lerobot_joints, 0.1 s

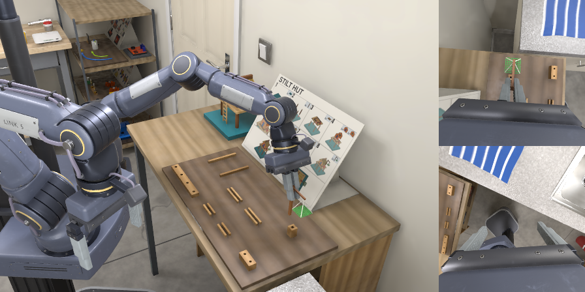R joints 23 -12 2 96 -18 89 9, 290 -404 303, 0 0 -100, -50 -87 0, 110. L joints -12 63 28 48 -32 63 -27, 654 -69 146, 20 -36 -91, -87 -50 0, 6. Torso joints 573. Base. Camera 511 -907 827, -5 84 -54, 100 6 0
{"right_j1.pos": 22.8, "right_j2.pos": -11.9, "right_j3.pos": 2.4, "right_j4.pos": 95.9, "right_j5.pos": -18.3, "right_j6.pos": 88.5, "right_j7.pos": 8.9, "right_grip.pos": 100, "left_j1.pos": -11.7, "left_j2.pos": 63.3, "left_j3.pos": 28.1, "left_j4.pos": 47.9, "left_j5.pos": -31.8, "left_j6.pos": 62.8, "left_j7.pos": -27.1, "left_grip.pos": 6, "t1.pos": 573.0, "forward.pos": 0.0, "left.pos": 0.0, "turn_left.pos": 0.0}

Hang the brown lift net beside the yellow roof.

{"right_j1.pos": 22.8, "right_j2.pos": -11.9, "right_j3.pos": 2.4, "right_j4.pos": 95.9, "right_j5.pos": -18.3, "right_j6.pos": 88.5, "right_j7.pos": 8.9, "right_grip.pos": 100, "left_j1.pos": -6.4, "left_j2.pos": 55.0, "left_j3.pos": 28.9, "left_j4.pos": 59.8, "left_j5.pos": -30.5, "left_j6.pos": 60.1, "left_j7.pos": -27.3, "left_grip.pos": 0, "t1.pos": 572.9, "forward.pos": 0.0, "left.pos": 0.0, "turn_left.pos": 0.0}
